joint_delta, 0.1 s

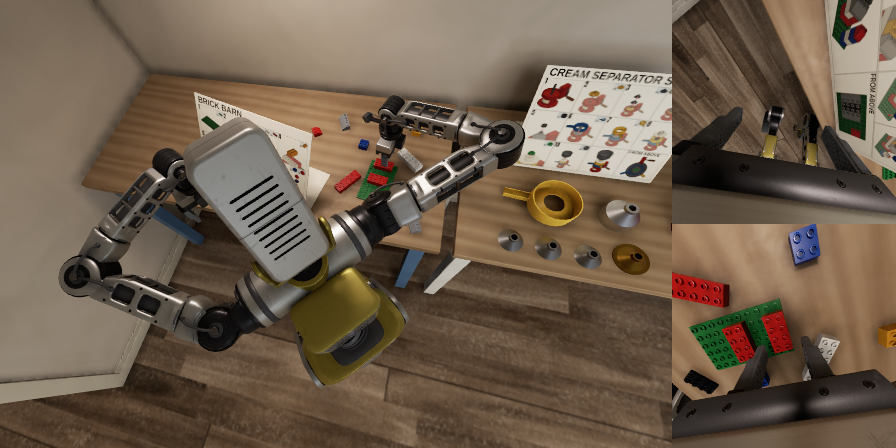R joints 40 113 -45 127 -78 77 -9, 265 -424 63, 0 0 -100, 49 -87 0, 47. L joints 109 37 -87 108 -71 99 -107, 386 120 169, 0 0 -100, 0 -100 0, 110. Torso joints 251. Base. Camera -174 -6 907, 37 -15 -92, -57 -82 -10

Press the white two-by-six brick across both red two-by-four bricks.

R518560464458542488515508 B500500500
